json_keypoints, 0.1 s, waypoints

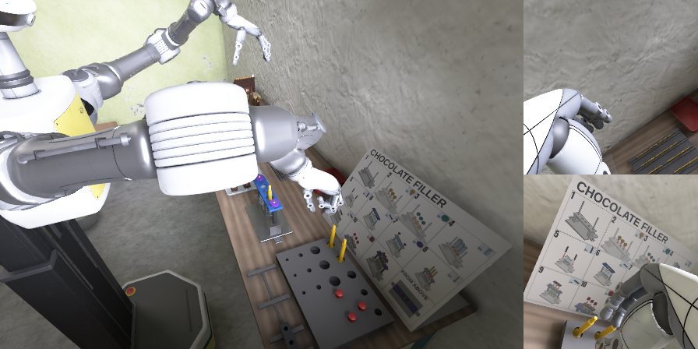R 674 -259 191, 1 0 -100, 94 -35 1, 22, tips 15 32 134, 26 70 136, 6 70 135, -11 43 71. L 656 250 472, 0 0 -100, -100 0 0, 104, tips 9 10 133, 25 -112 135, 6 -113 135, -11 -113 131. Base. Camera 371 -698 697, 24 76 -60, 94 -33 -4
{"right": {"points": [673.0, -259.6, 310.9, 654.4, -251.8, 190.8, 693.5, -266.6, 191.0], "thumb": [15.4, 31.6, 134.2], "index": [25.9, 69.5, 135.7], "middle": [6.3, 69.7, 135.2], "ring": [-11.0, 43.0, 71.2]}, "left": {"points": [656.2, 250.2, 592.4, 594.1, 250.2, 472.5, 717.8, 250.2, 472.3], "thumb": [8.8, 9.9, 133.1], "index": [24.9, -112.5, 134.8], "middle": [6.5, -112.5, 135.3], "ring": [-11.4, -113.3, 131.3]}, "base": [0.0, 0.0, 0.000]}

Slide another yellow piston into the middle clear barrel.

{"right": {"points": [699.2, -299.7, 285.7, 681.1, -291.8, 165.5, 719.8, -307.1, 165.9], "thumb": [15.7, 31.5, 134.2], "middle": [6.3, 70.0, 135.1], "ring": [-11.1, 43.1, 70.3]}, "left": {"points": [656.3, 250.3, 592.3, 594.2, 250.3, 472.4, 717.9, 250.4, 472.2]}, "base": [0.0, 0.1, 0.001]}
